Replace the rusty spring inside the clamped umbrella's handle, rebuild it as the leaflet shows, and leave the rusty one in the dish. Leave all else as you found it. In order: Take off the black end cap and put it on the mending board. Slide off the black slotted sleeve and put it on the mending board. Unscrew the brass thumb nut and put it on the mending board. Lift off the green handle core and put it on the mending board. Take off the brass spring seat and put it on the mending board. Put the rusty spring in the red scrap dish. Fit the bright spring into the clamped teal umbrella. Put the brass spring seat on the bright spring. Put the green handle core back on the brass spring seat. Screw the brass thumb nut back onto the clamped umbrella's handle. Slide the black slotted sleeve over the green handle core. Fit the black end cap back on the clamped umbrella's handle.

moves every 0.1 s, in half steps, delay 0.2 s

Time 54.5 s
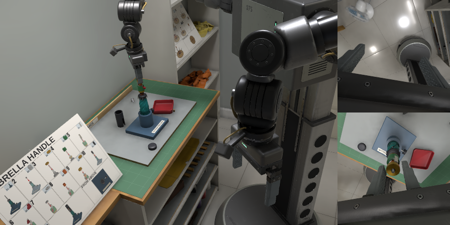C534 R452664556500600500472500596033e469574610 L530636375500600500463500593110e589544372

R500500500
hold
R498500501500474500500
R500500500500432500492e501490497
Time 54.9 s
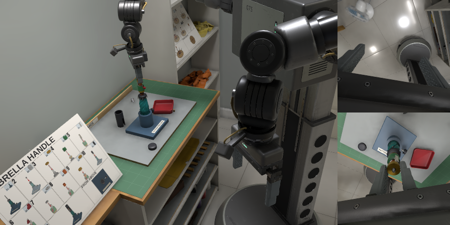C534 R452664555500600500472500596025e469574610 L531637375500600500463500593110e589544372

R500498500500398500500
R500498500500384500500
R500498500500382500500e501488497
R500498500500382500500
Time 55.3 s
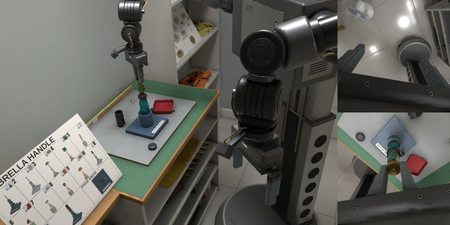C534 R452664555500600500423500564025e469573610 L530637375500600500463500593110e589544372

R500498500500382500500
R500498500500382500500e503488496
R502498499500382500500
R502498499500382500500
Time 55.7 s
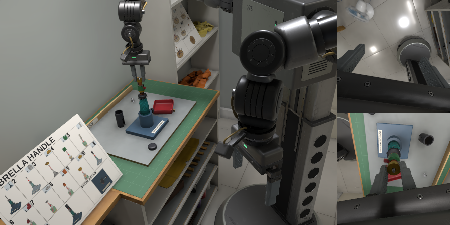C534 R452664555500600500401500489025e469571609 L531637375500600500463500593110e589544372

R502498499500382500500e501490497
R502498499500380500500
R502496499500380500500
R502496499500382500500e502486495
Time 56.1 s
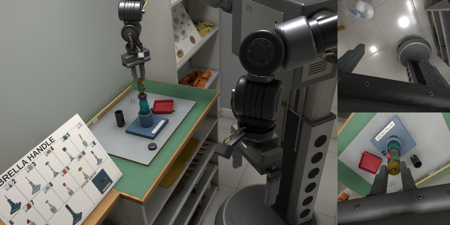C534 R452664555500600500440500420025e469569608 L530636375500600500463500593110e589544372

R503496501500382500500
R503496501500382500500e501498502
R503496501500382500500
R503496501500380500500
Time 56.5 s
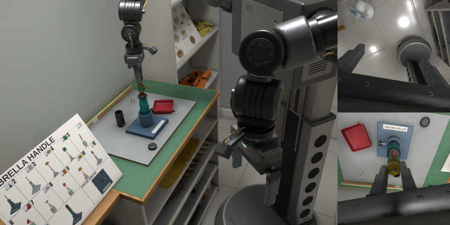C534 R452664555500600500517500401025e470567608 L530637375500600500463500593110e589544372

R503496501500382500500
R503496501500382500500
R501496502500384500500
R501496502500382500500e500506504
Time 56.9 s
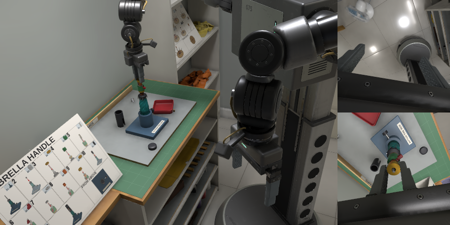C534 R452664555500600500584500445025e470567608 L530637375500600500463500593110e589544372

R501494502500384500500
R501494502500384500500
R501494502500384500500
R501494502500382500500
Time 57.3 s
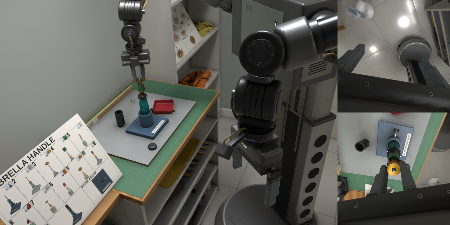C534 R452664555500600500597500523025e470568608 L530637375500600500463500593110e589544372

R501494502500382500500e503484496
R500494500500382500500
R500494500500406500500
R500494500500450500500
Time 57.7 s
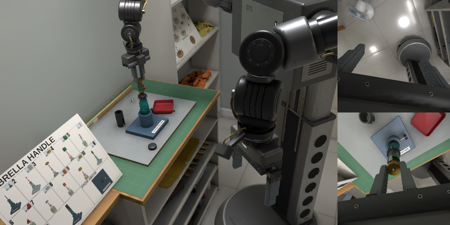C534 R452664555500600500558500581025e470566607 L530636375500600500463500593110e589544372

hold
hold
hold
R501480502
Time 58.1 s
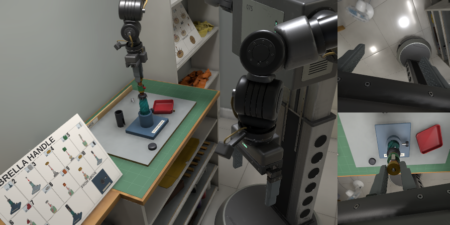C534 R452663555500600500529500596025e470565607 L531636375500600500463500593110e589544372

R501460502
R497444506498502501500
R490446515500506500500
R470468540500516500500e518484524
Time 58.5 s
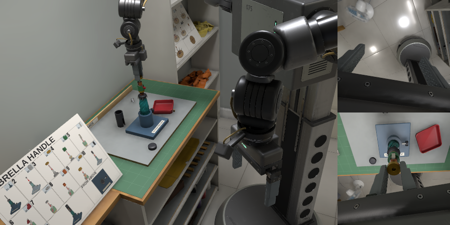C534 R452656556500600500530500595025e472562609 L530637375500600500463500593110e589544372

R449502565502528499500
R444544573500534500500
R449574568501536502500
R455590562501536502500e490572524
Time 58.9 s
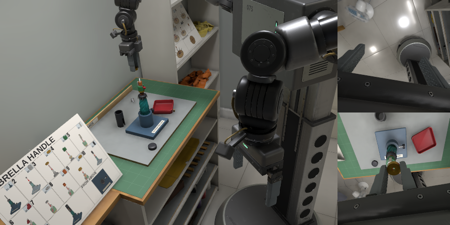C534 R445654564501600500542500591025e474563614 L531637375500600500463500593110e589544372

R458594556501534502500
R462598551500536500500
R467600544501536502500
R474606535501536502500
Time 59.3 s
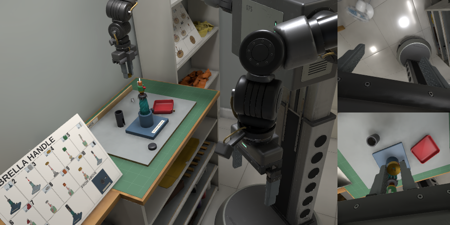C534 R435674578501600500566500575025e472576618 L530636375500600500463500593110e589544372

R481610527499536503500
R488614516499536503500
R492614507501536502500
R498616501500534500500
